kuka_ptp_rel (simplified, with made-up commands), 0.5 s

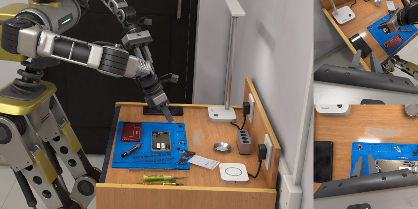R joints 81 0 -112 85 -128 58 74, 457 103 51, 42 20 -88, 47 -88 3, 14. L joints 44 112 -66 143 -98 28 2, 319 294 191, 50 -35 -79, -57 -82 0, 28. Torso joints 388. Base. Camera 797 -1607 825, -20 90 -38, 97 23 3

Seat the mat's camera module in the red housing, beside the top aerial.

R: PTP_REL {A1 -3.78, A2 -6.49, A3 0.95, A4 -11.00, A5 -1.60, A6 0.57, A7 4.35}
